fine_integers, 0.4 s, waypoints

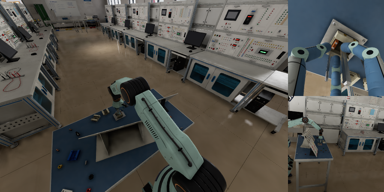R 620 38 55, 1 0 -100, 1 100 0, 21, tips 0 -19 147, 16 10 146, -16 9 146. Base. Camera 41 164 748, 61 -41 -68, -56 -83 0
62039,3800,5460,125,31355,-32,2126,0,-1878,14673,1617,974,14639,-1572,921,14617,0,0,0

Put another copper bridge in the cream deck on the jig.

61863,3779,11363,125,31358,-32,2225,0,-1984,14673,1725,1034,14640,-1693,976,14624,5,-8,0
